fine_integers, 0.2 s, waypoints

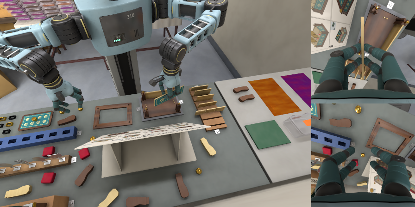R 313 -340 181, 0 0 -100, 0 100 0, 33, tips 19 -25 131, 19 25 131, -19 25 131, -19 -25 131. L 453 48 179, 1 0 -100, -100 -3 -1, 0, tips 18 6 130, 19 -8 131, -19 -8 130, -19 7 130. Base. Camera 786 -194 691, -50 27 -82, 47 88 -1
31349,-34021,18089,-57,31397,18,3333,1857,-2456,13092,1857,2497,13105,-1857,2453,13127,-1857,-2456,13091,45289,4808,17895,-22546,21801,-76,0,1835,610,13005,1857,-802,13065,-1857,-764,13001,-1857,661,12982,0,0,0

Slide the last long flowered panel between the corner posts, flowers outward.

31344,-33999,18094,-58,31398,28,3310,1857,-2487,13118,1857,2549,13062,-1857,2379,13064,-1857,-2424,13093,44172,2769,15078,-19102,24908,-133,0,1835,-1995,11303,1857,3101,9940,-1857,2952,10014,-1857,-2929,10061,-4,4,6
